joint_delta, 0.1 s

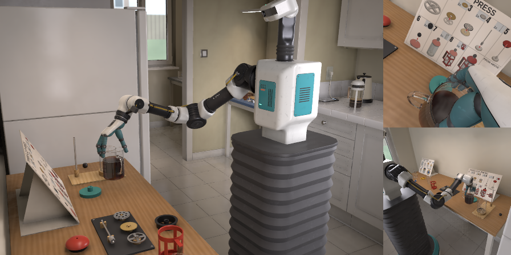R joints 19 48 92 57 -74 7, 507 -451 167, -3 21 -98, 100 -1 -3, 89, tips 14 -6 125, 20 98 126, 4 97 126, -12 97 122, -29 93 108. Torso joints 442. Base. Camera 1051 1027 686, -52 -82 -26, -85 53 1

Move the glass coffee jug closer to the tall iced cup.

R494524496581490406485t498526503i499494502m501487499r501495500l501498501 B500500500
